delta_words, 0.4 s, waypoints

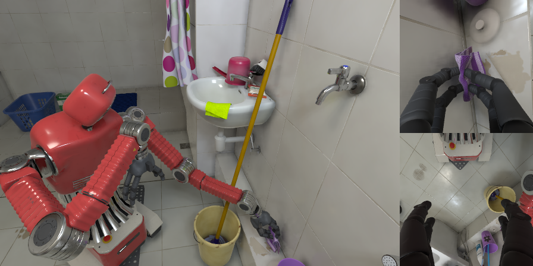R -201 594 589, 0 100 0, 59 0 81, 126, tips 18 -74 147, 18 74 147, -18 74 147, -18 -74 147. L 350 970 651, 58 80 -16, -81 59 3, 3, tips 16 2 144, 18 -17 146, -18 -8 147, -18 10 145. Camera 1284, 0 52 85, 100 0 0

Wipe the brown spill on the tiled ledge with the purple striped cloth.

R right 0 L left 15 down 12 near 8 tipleft 4 close 3t502474482i500541474m500542467r500461473
